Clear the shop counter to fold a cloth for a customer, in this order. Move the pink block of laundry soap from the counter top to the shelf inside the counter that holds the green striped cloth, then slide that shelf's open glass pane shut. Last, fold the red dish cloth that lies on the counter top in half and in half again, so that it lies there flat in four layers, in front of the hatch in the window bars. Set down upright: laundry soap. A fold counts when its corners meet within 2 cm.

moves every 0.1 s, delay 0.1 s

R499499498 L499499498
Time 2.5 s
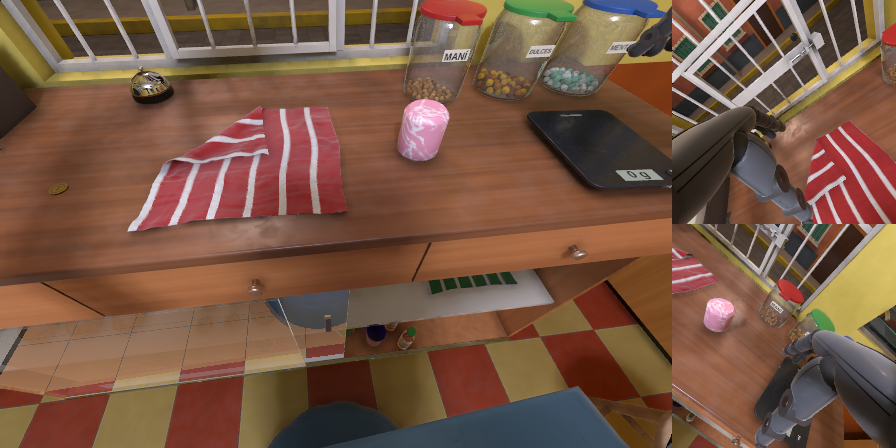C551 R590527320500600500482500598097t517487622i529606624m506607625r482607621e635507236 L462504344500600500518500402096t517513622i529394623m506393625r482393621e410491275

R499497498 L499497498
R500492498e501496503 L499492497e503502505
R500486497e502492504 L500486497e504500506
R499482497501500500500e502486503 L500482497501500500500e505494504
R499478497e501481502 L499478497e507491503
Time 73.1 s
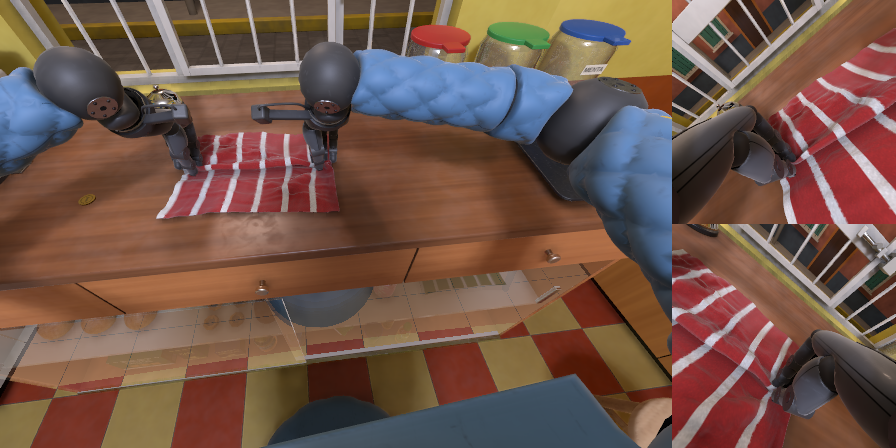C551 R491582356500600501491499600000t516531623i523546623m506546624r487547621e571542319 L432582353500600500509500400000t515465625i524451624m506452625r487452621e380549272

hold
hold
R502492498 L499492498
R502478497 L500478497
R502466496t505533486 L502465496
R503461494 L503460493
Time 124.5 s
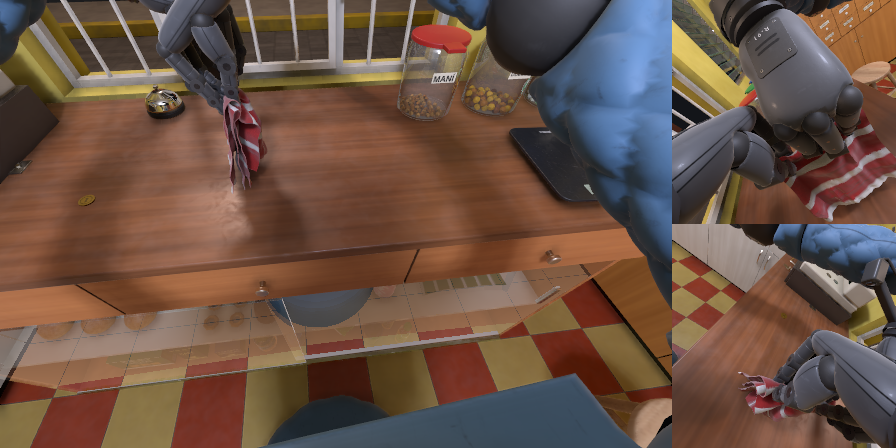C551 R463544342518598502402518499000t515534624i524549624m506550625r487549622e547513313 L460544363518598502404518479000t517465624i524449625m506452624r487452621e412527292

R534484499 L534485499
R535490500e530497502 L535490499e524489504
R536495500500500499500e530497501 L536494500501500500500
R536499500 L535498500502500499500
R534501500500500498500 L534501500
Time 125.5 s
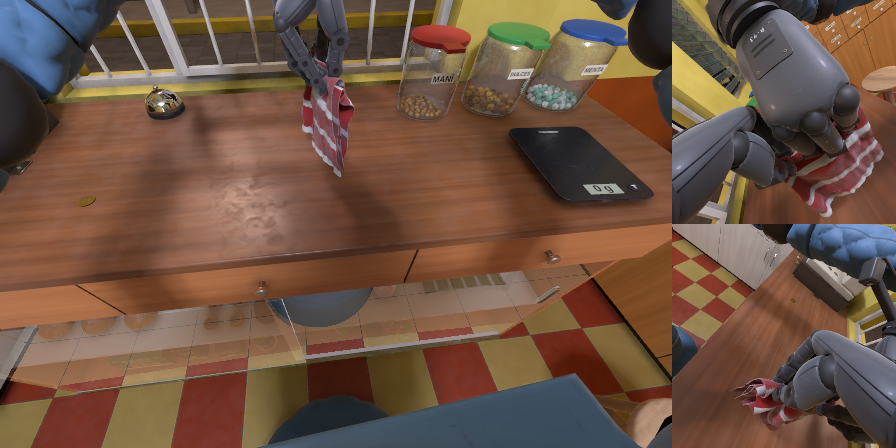C551 R498541344520598502402520499000t515534624i524549624m506550625r487549622e577514314 L495541365519598505404520479000t517465624i524449625m506452624r487452621e433524296

L503500498
hold
hold
L499499498
hold
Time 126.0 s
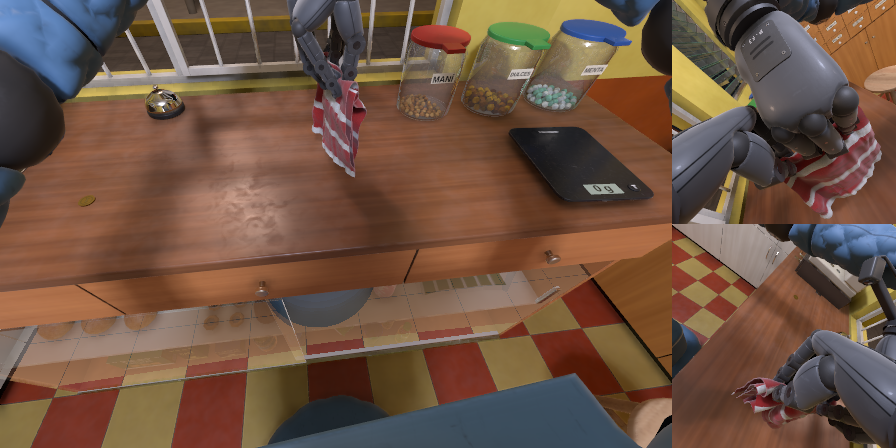C551 R500542344521598502402521499000t515534624i524549624m506550625r487549622e578515314 L497541365520598505404521479000t517465624i524449625m506452624r487452621e433525296

hold
hold
hold
hold
hold
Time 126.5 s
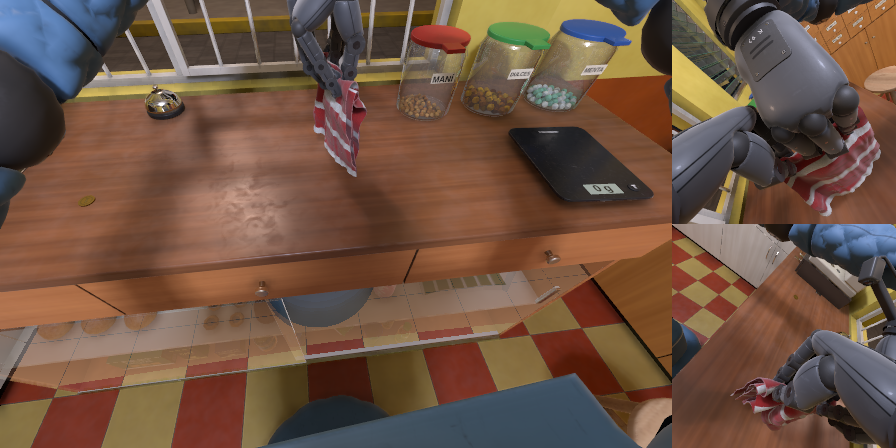C551 R500542344521598502402521499000t515534624i524549624m506550625r487549622e578514313 L497542365520598505404521479000t517465624i524449625m506452624r487452621e433524296

hold
hold
hold
hold
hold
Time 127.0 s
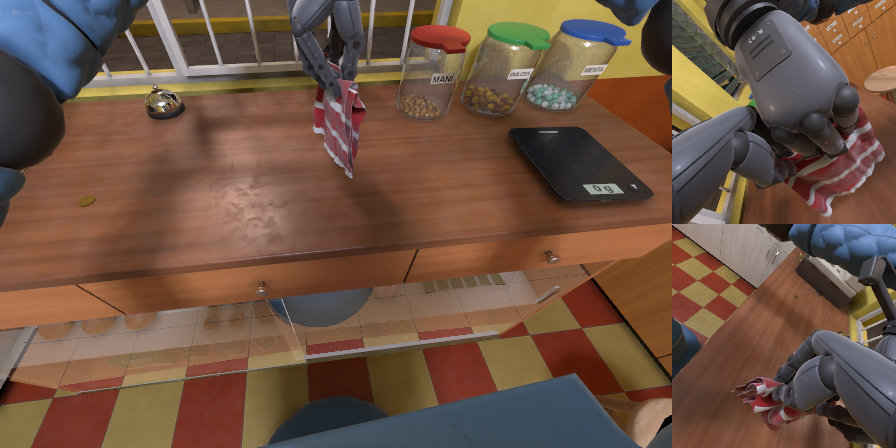C551 R500542344521598502402521499000t515534624i524549624m506550625r487549622e578514314 L497542365520598505404521479000t517465624i524449625m506452624r487452621e433524296

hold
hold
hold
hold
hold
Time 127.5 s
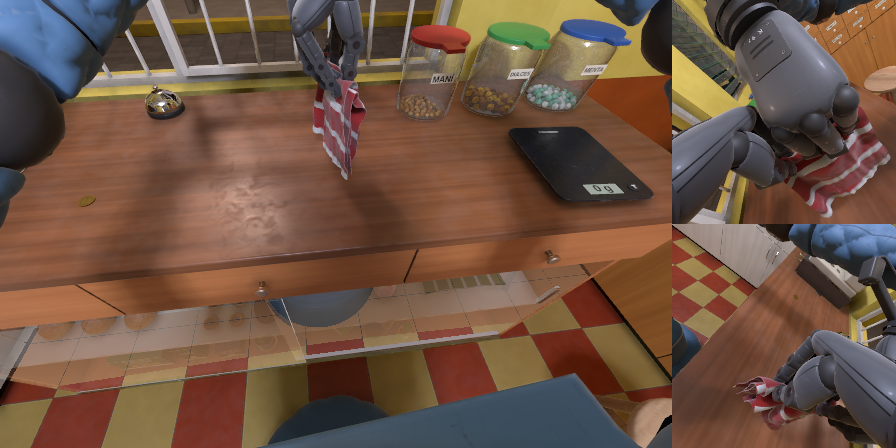C551 R500542344521598502402521499000t515534624i524549624m506550625r487549622e578514314 L497541365520598505404521479000t517465624i524449625m506452624r487452621e433524296

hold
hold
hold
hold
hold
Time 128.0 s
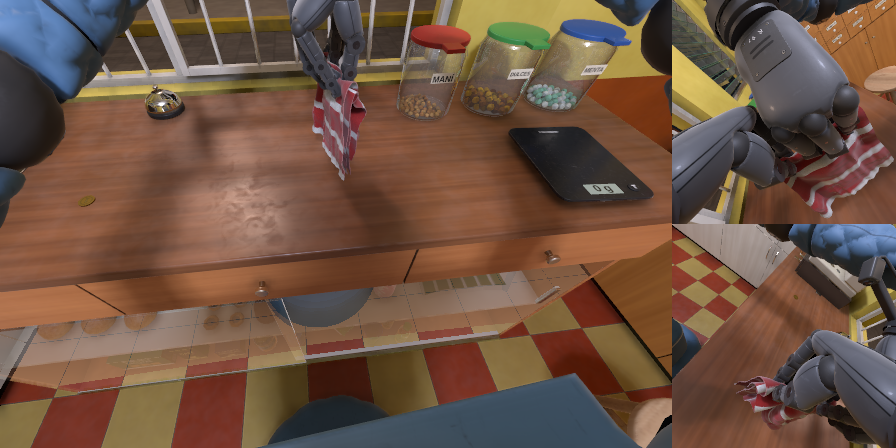C551 R500542344521598502402521499000t515534624i524549624m506550625r487549622e578514314 L497541365520598505404521479000t517465624i524449625m506452624r487452621e433524296

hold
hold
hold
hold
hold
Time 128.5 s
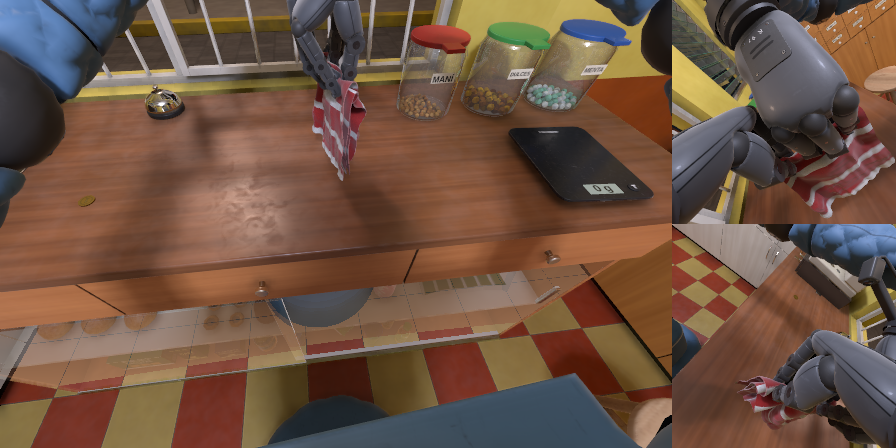C551 R500542344521598502402521499000t515534624i524549624m506550625r487549622e578514314 L497541365520598505404521479000t517465624i524449625m506452624r487452621e433524296

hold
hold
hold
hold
R491505497501500496500 L491506497500500495500e485508501
R482512497501500492500e474496503 L482513496500500491500
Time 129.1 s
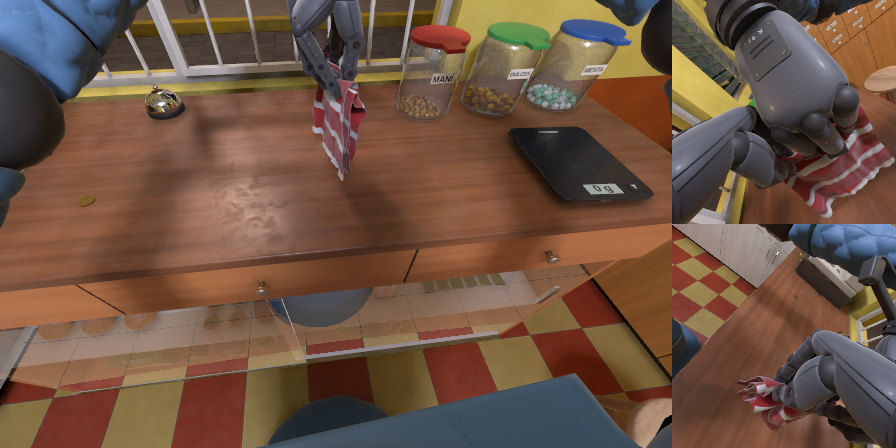C551 R499542344521598502402521499000t515534624i524549624m506550625r487549622e576514314 L497542365521598506404521480000t517465624i524449625m506452624r487452621e430526296

R475516497501500490500e468496503 L474517497499500490500
R474515496501501491500e466496502 L473515496499500491500
R475515496501501493500 L474514496500500492500
R474513496501500495500 L473513496500500494500
R473512496501500496500 L472513496500500496500
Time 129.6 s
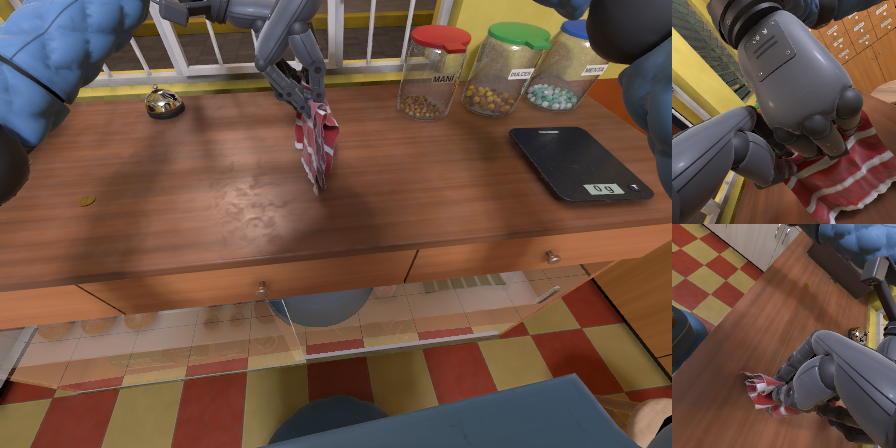C551 R487550343536593504407536500000t515534624i524549624m506550625r487549622e559513315 L485550364536593505409536479000t517465624i524449625m506452624r487452621e413538293

R472511496 L472511496500501498500
R472512496 L472511496
R473513496 L473513496
R474514496500500501500 L473514496500500501500
R474515496500500502500 L474515496500500502500
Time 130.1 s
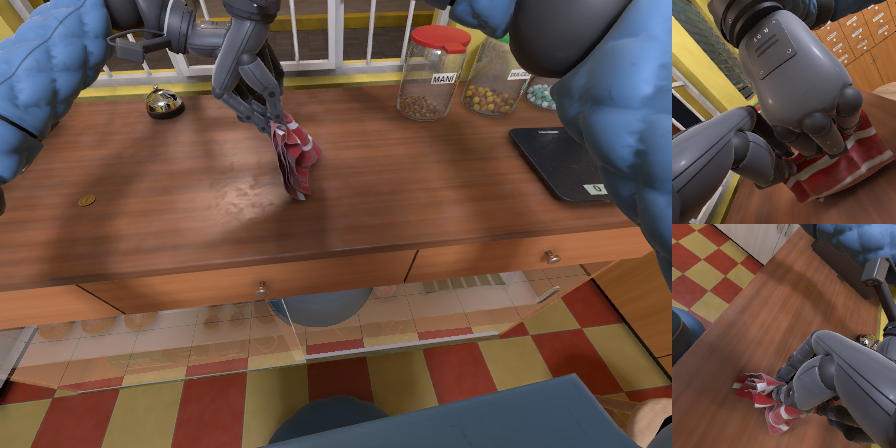C551 R472558341539592504408539500000t515534624i524549624m506550625r487549622e544516314 L470558363539592504410539480000t517465624i524449625m506452624r487452621e404545289

R475516496500500504500 L475516496499500504500
R476518496500500505500e483511498 L476517496499500504500
R477518496500500505500 L477517496500500504500
R477518496500500505500 L478517496500500505500
R478517496499500505500 L478517496499500505500e494501497
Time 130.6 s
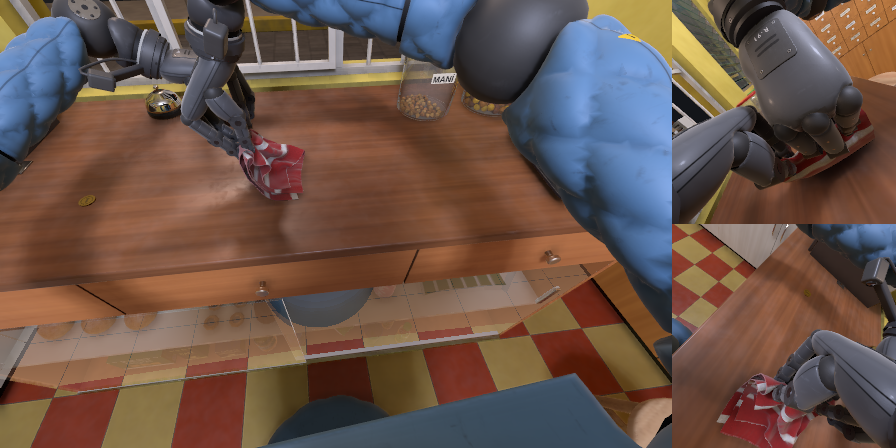C551 R458568340533594504406533500000t515534624i524549624m506550625r487549622e535522313 L456567361533594504408533479000t517465624i524449625m506452624r487452621e398548286

R480516497499500505500 L479517496499500505500e494500497
R481516497500500505500 L480514496500500504500
R482514496500500505500 L483513496500500504500
R484512497500501504500 L484512497499500504500
R487510497500500503500 L487510498499500503500
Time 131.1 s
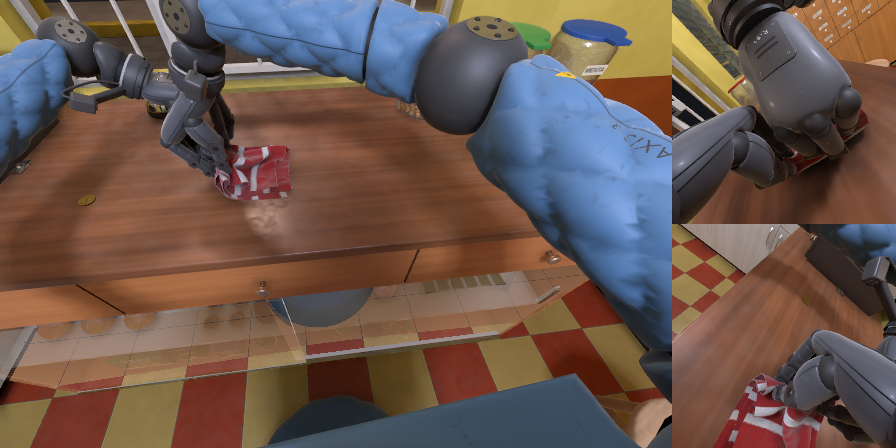C551 R447576339525597502403525499000t515534624i524549624m506550625r487549622e528529311 L444577360525597503406525479000t517465624i524449625m506452624r487452621e394549283

R493506498500500502500 L493505498500500502500
hold
hold
hold
hold
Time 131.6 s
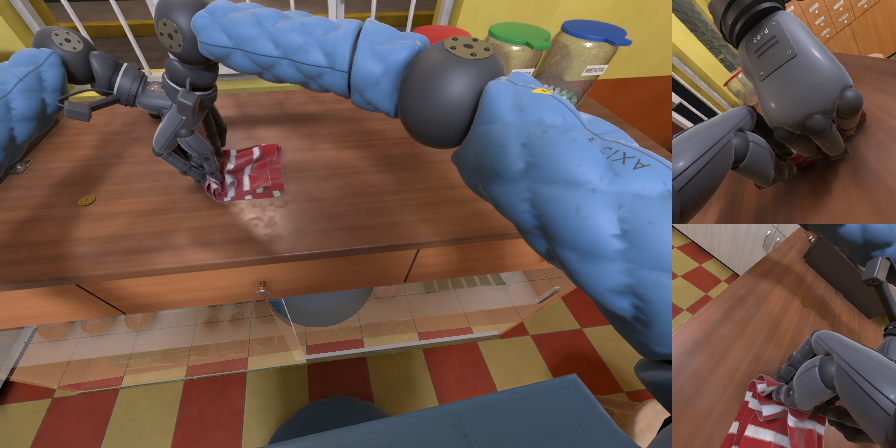C551 R443579339523597502403523499000t515534624i524549624m506550625r487548622e526530311 L441579360523597503405523479000t517465624i524449625m506452624r487452621e394550283

hold
hold
R503499498 L503498499
hold
hold
R502498499
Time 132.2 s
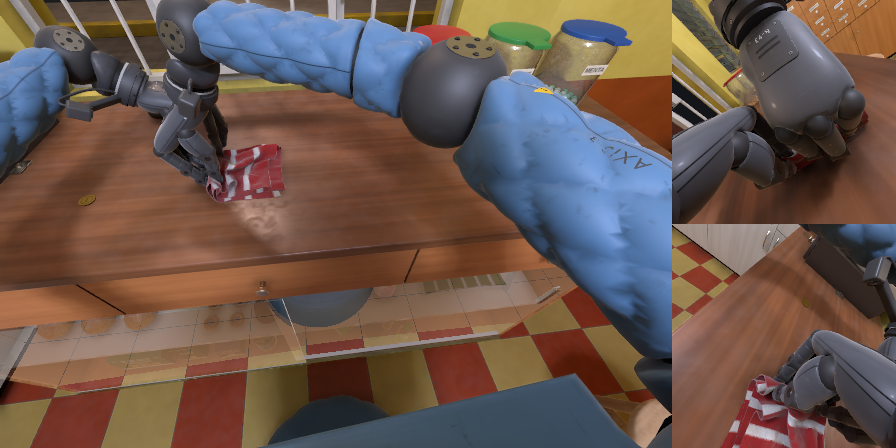C551 R444579339523597502403523499000t515534624i524549624m506550625r487548622e527530311 L442579360523597503405523479000t517465624i524449625m506452624r487452621e394550283

hold
Rt506534485i499483492m500490495r500501500 Lt504468486i498519491m500508496r500498500
Rt504517493i500498498m500502498r499507500 Lt502484494i500504497m500496499r499489501
Rt502495499i501516501m500516499r498518501 Lt500505499i501486500m500479502r498479501
Rt502485500i502521501m500521500r498521501 Lt500515500i502481500m500477500r498478500
Rt501481501i502520500m500518500r499514499 Lt500520501i502482500m500481500
Rt500488500i501513499r499508498 Lt500513501i501487500m500491499r499492499
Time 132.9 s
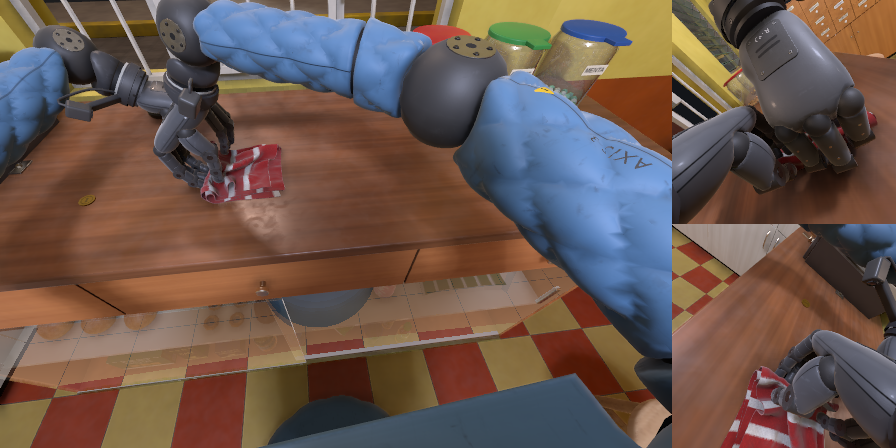C551 R444579339523597502403523499029t517524624i525568625m506570625r486569622e527530311 L441579360523597503405523479029t517476623i525432625m506430625r485429621e394550283

Rt500496500i501505499r500505499 Lt500504500i501495500
Lr500499500
hold
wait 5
R501494498500500502500 L501494498500500501500
R501484498500500504500 L499484498500500503500
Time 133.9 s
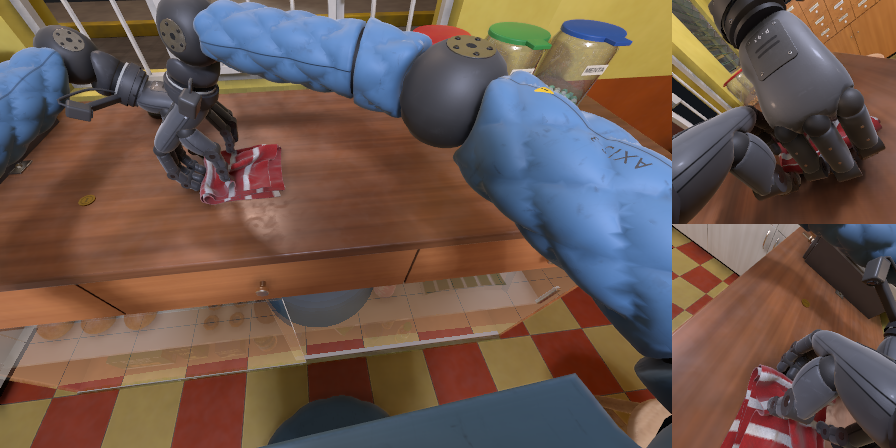C551 R444579339523597502403523499038t517520624i526573624m506573625r485573621e528530311 L442579360523597502405523479037t517480623i526427625m506426625r485427621e394549283

R504474499500500506500 L497474498500500503500
R507470499499500507500e517489504 L495470496500500503500
R514472500499500509500 L491472495
R523477500499500511500 L487476494501500499500
R533484501499500513500 L485483492501500495500
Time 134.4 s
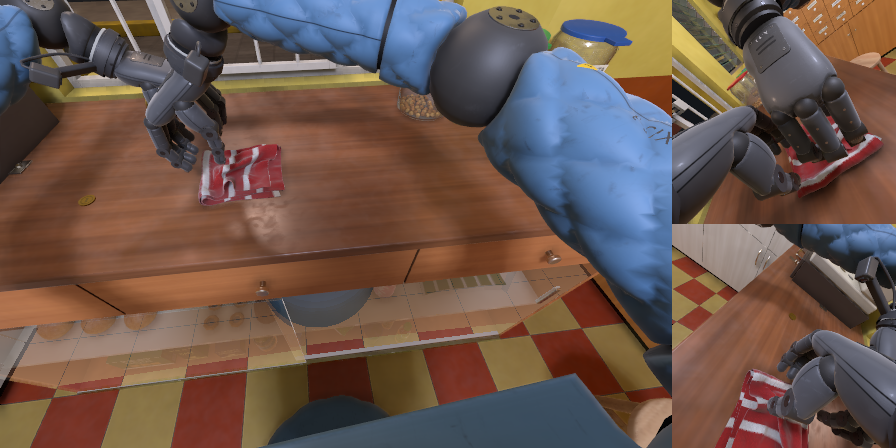C551 R447566339510600502400510499038t517520624i526573624m506573625r485573621e541526315 L438566359519598503404519479037t517480623i526427625m506426625r485427621e392542283

R540492502499500514500 L484490488502500493500
R544498502499500515500e563519507 L485496484502500493500e482508485
R547502501499500515500e564522501 L488499479502500493500e479510481
R549504501499500515500e561527496 L491501473502500494500
R550506501499500514500e559531490 L494503468501500495500
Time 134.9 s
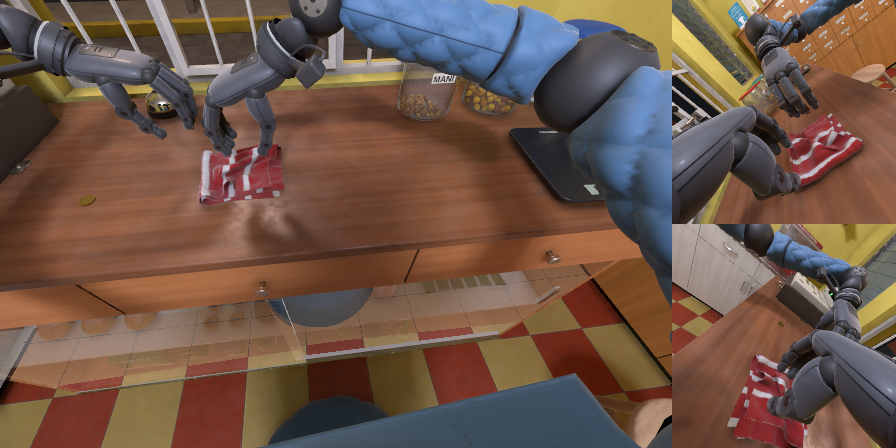C551 R468564340482598501402482499038t517520624i526573624m506573625r485573621e576536318 L430563351531595506407531479037t517480623i526427625m506426625r485427621e381547273

R546507502499500513500e551529486 L496503469501500495500
R538506502499500511500e540524485 L498503473501500496500
R526504501499499508500 L499502480
R512502500 L500500490
R503500499
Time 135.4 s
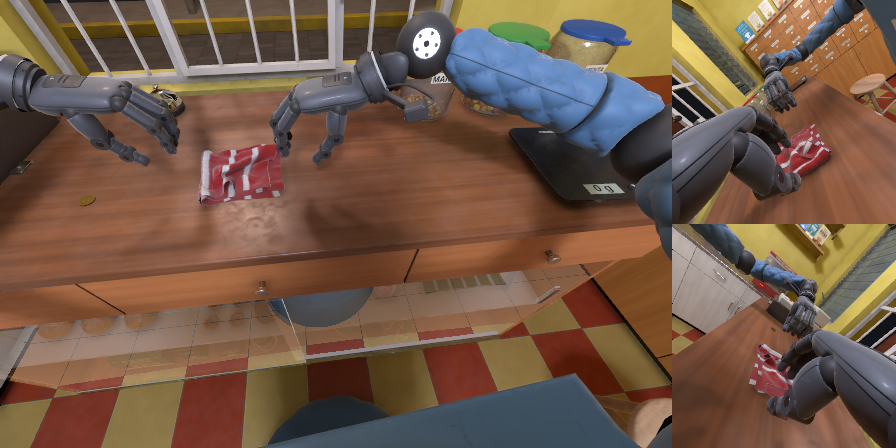C551 R487567341462593500407462499038t517520624i526573624m506573625r485573621e595547311 L428565338536593508409537480037t517480623i526427625m506426625r485427621e372551262

hold
L500499499
hold
hold
R500499499 L500499499
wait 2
R500498499
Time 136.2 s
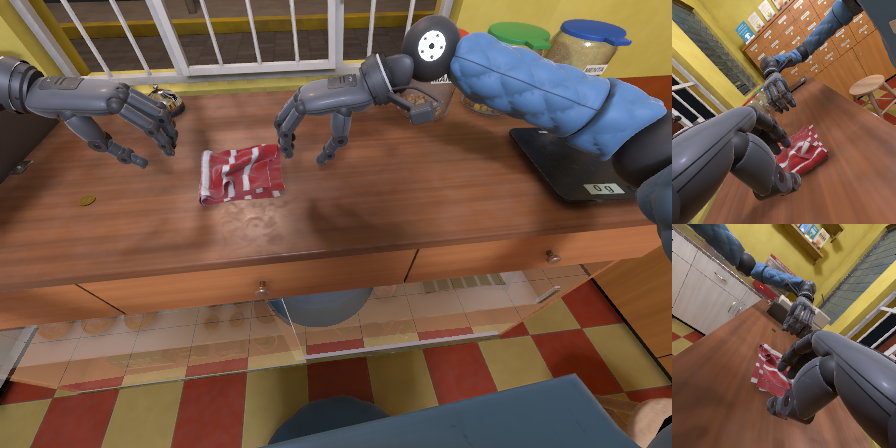C551 R487567341463593499407463499038t517520624i526573624m506573625r485573621e595546311 L427565338536593508409537480037t517480623i526427625m506426625r485427621e372551262

Lt512494501i501491500m500497501r500499500
Lt538476494i503470497m500485503r499489501
Lt551456479i505447485m500450498r497464499
Lt539441463i505449479m500434484r495447489
Lt504438456i504467481m500447479r495450481
Lt489459470i502485488m500473483r497469482
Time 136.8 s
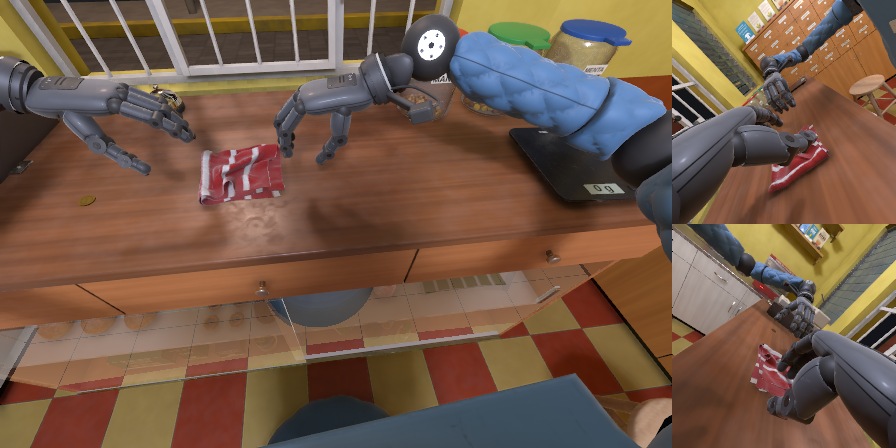C551 R487567341463593499407463499038t517520624i526573624m506573625r485573621e595546311 L427565338536593508409537480043t574429597i532371610m506368619r481382617e372551262

Lt488482487i501494494m500491492
Lt495498500i499504504m500503502r500496497
Lt497513509i496535522m500535517r502517511
Lt489526513i493568526m500583506r506563515
Lt477539509i492577514m500591472r508592484
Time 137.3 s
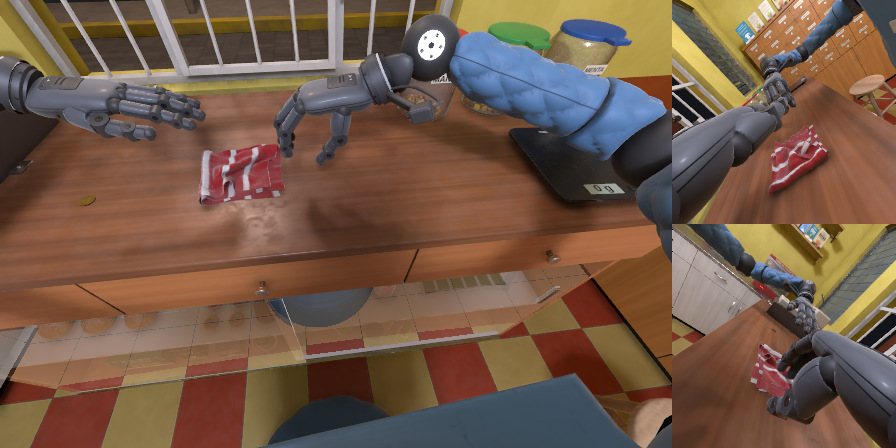C551 R487567341463593499407463499038t517520624i526573624m506573625r485573621e595546311 L427565338536593508409537480012t560406581i530382618m506375621r480372611e372551262

Lt467542498i495557500m500562453r506575451
Lt473532493i497528495m500523464r502535451
Lt486516494m500505487
Lt489507494i500497502m500501494r500500493
Lt495502497i500497501m500500496
